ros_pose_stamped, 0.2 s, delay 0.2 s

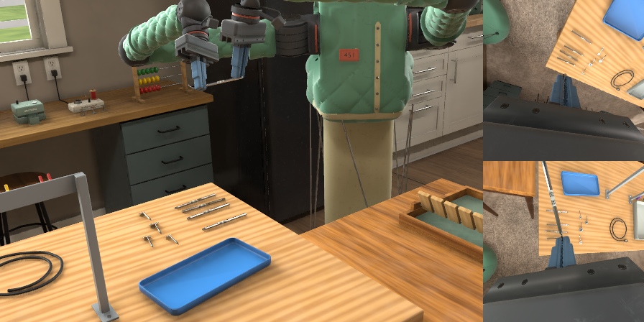R 689 -437 1098, 56 14 -82, 73 -54 41, 2. L 752 -326 1141, 1 -20 -98, 85 -52 12, 5. Camera 2005 -106 1402, -92 -17 -36, -15 99 -6
right_pose: {position: {x: 0.6893, y: -0.4368, z: 1.0980}, orientation: {x: 0.828, y: 0.472, z: 0.293, w: 0.081}}
right_gripper: {position: 0.0018}
left_pose: {position: {x: 0.7525, y: -0.3264, z: 1.1406}, orientation: {x: 0.870, y: 0.483, z: -0.042, w: 0.090}}
left_gripper: {position: 0.0047}

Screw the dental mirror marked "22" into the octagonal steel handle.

right_pose: {position: {x: 0.6903, y: -0.4372, z: 1.0990}, orientation: {x: 0.844, y: 0.488, z: 0.211, w: -0.072}}
right_gripper: {position: 0.0000}
left_pose: {position: {x: 0.7505, y: -0.3245, z: 1.1396}, orientation: {x: 0.879, y: 0.437, z: 0.017, w: 0.190}}
left_gripper: {position: 0.0000}
